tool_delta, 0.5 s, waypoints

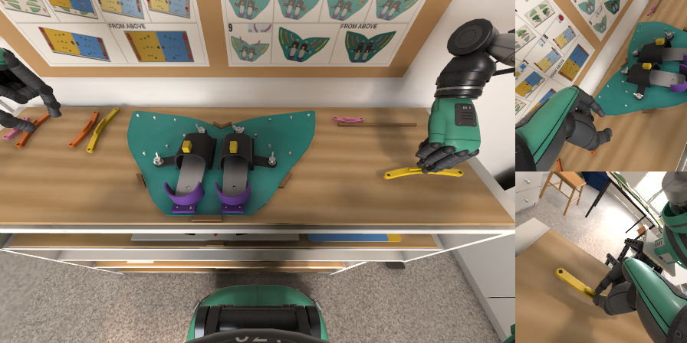R 362 327 241, -1 100 -3, -7 -3 -100, 0, tips 14 38 124, 16 54 126, 7 44 65, -10 40 58, -21 40 53. L -350 198 243, 0 100 1, -53 1 -85, 13, tips 15 -28 124, 15 -67 126, 6 -44 74, -10 -40 66, -22 -39 59. Base. Head 0 43. Camera 382, 0 82 57, 100 0 0

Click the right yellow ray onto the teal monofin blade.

R470486487500499539500t501512496i502489496m500500498r499501499l500501499 L500500500500500500499t501500501i500500500m500500500r500500500l500500499 B500500500 E500499
